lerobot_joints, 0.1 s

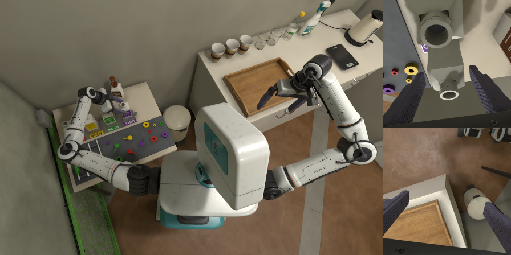R joints 156 49 -119 94 -48 111 -138, 360 -289 521, 0 0 -100, 0 100 0, 128. L joints 50 69 -54 72 106 -72 -69, 512 432 134, 23 -44 -87, 89 45 0, 76. Torso joints 400. Base. Camera -59 140 1231, 39 -10 -91, 2 -99 12
{"right_j1.pos": 156.3, "right_j2.pos": 48.8, "right_j3.pos": -119.3, "right_j4.pos": 94.1, "right_j5.pos": -47.5, "right_j6.pos": 111.1, "right_j7.pos": -137.8, "right_grip.pos": 100, "left_j1.pos": 50.1, "left_j2.pos": 68.9, "left_j3.pos": -53.8, "left_j4.pos": 72.3, "left_j5.pos": 105.6, "left_j6.pos": -71.9, "left_j7.pos": -69.4, "left_grip.pos": 59, "t1.pos": 400.2, "forward.pos": 0.0, "left.pos": 0.0, "turn_left.pos": 0.0}

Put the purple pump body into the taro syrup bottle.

{"right_j1.pos": 156.3, "right_j2.pos": 48.8, "right_j3.pos": -119.3, "right_j4.pos": 94.1, "right_j5.pos": -47.5, "right_j6.pos": 111.1, "right_j7.pos": -137.8, "right_grip.pos": 100, "left_j1.pos": 52.6, "left_j2.pos": 73.1, "left_j3.pos": -52.1, "left_j4.pos": 74.9, "left_j5.pos": 105.8, "left_j6.pos": -76.3, "left_j7.pos": -64.6, "left_grip.pos": 28, "t1.pos": 400.2, "forward.pos": 0.0, "left.pos": 0.0, "turn_left.pos": 0.0}
